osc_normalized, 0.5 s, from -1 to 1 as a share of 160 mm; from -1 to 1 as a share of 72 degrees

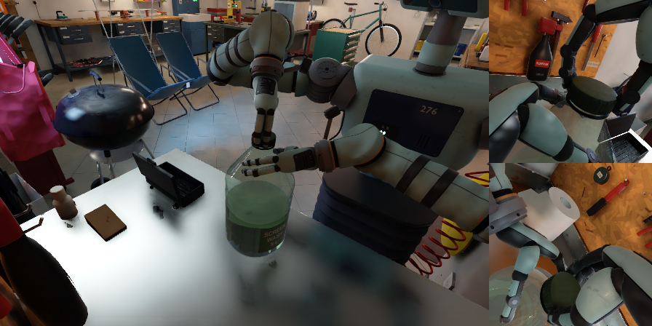R 393 -215 298, 0 -1 -100, 89 45 0, 41, tips 10 11 104, 18 65 105, 3 65 105. L 392 -214 244, -15 -88 -45, -98 17 0, 81, tips 15 7 104, 20 -85 106, 5 -94 102. Camera 785 24 544, -67 -49 -56, -61 79 4

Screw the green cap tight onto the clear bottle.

[0.011, 0.005, -0.003, 0.004, -0.001, -0.492, 0.39, 0.021, 0.004, -0.003, 0.000, 0.000, 0.000, 0.000, 0.000, 0.000, -0.001, 0.002, 0.001, 0.000, 0.000, 0.000, -0.70, 0.000, 0.012, 0.000, 0.000, -0.008, 0.005, 0.000, -0.007, 0.000]
